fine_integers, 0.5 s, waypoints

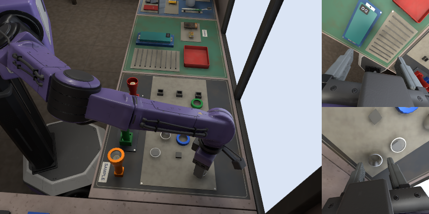R 494 -603 51, 0 0 -100, 80 60 0, 52. L 581 82 230, 0 0 -100, 0 -100 0, 94. Base. Camera 224 -873 722, 26 60 -75, 94 -35 4
49351,-60321,5065,13963,28110,13,5168,58099,8193,22997,-31411,1,4,9400,0,0,0

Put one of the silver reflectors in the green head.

49332,-60380,2459,13996,28176,-62,5168,58112,8217,23010,-31413,0,0,9400,4,0,2
